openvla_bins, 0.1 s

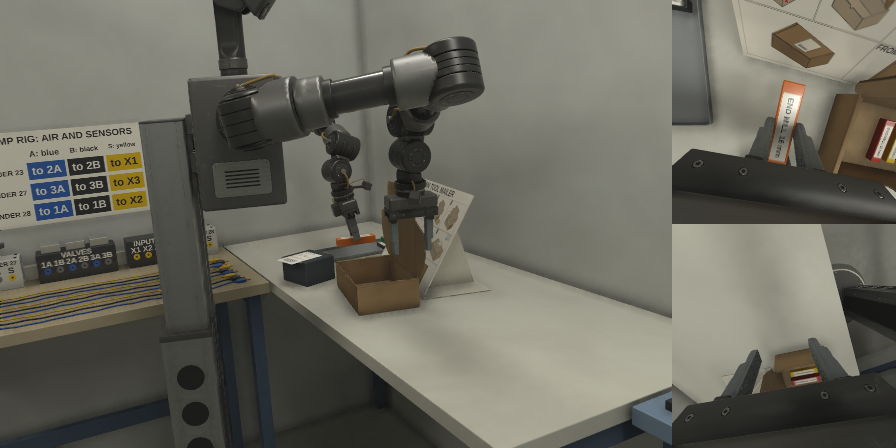R 171 51 1355, 6 96 27, -97 11 -19, 66. L 59 35 1841, 27 93 24, 22 19 -96, 28. Base. Camera 540, -7 -98 -21

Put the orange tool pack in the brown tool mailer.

128 128 128 128 128 128 154 131 133 108 128 128 128 0 128 128 128
